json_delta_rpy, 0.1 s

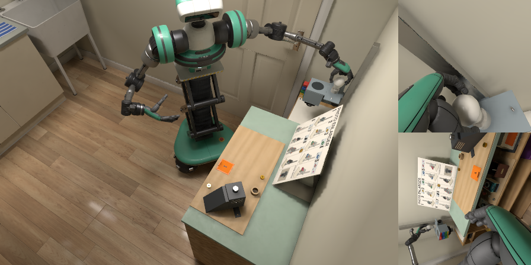R 346 -250 1103, -22 96 16, 71 27 -65, 96, tips 15 -12 123, 21 106 124, 4 106 125, -13 107 122, -28 104 102. L 398 711 1015, 10 8 -99, -58 -81 -12, 61, tips 15 -9 124, 23 -84 125, 7 -85 126, -10 -40 66, -22 -39 59. Base. Camera 1228 -334 2064, -57 14 -81, 29 95 -4

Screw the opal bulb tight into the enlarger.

{"left": {"position": {"x": 0.0, "y": -1.0, "z": -0.6}, "rotation": {"roll": -1.1, "pitch": -0.4, "yaw": 9.5}}}
